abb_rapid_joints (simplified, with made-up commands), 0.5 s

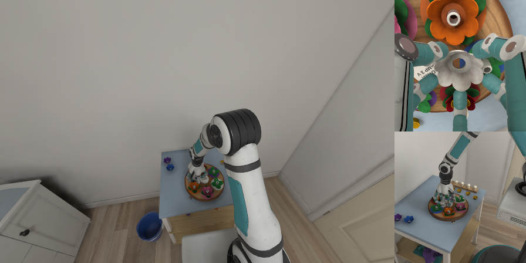R joints -15 30 119 0 28 9, 514 120 91, 6 1 -100, 99 10 6, 54, tips 0 -35 147, 33 -11 147, 21 29 146, -21 29 146, -34 -11 146. Torso joints 676. Base. Camera 27 177 873, 77 -10 -63, -13 -99 0
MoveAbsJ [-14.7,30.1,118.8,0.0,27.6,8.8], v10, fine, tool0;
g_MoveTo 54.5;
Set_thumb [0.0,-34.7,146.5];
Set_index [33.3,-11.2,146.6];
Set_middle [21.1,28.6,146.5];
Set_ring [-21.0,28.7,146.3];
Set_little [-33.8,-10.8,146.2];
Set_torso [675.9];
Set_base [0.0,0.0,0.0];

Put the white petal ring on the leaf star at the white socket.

MoveAbsJ [-1.2,26.1,126.4,1.0,24.2,-3.8], v300, fine, tool0;
g_MoveTo 40.1;
Set_thumb [0.0,-31.9,146.5];
Set_index [29.6,-9.9,145.2];
Set_middle [18.9,25.8,145.5];
Set_ring [-18.9,25.2,144.9];
Set_little [-29.8,-9.9,144.9];
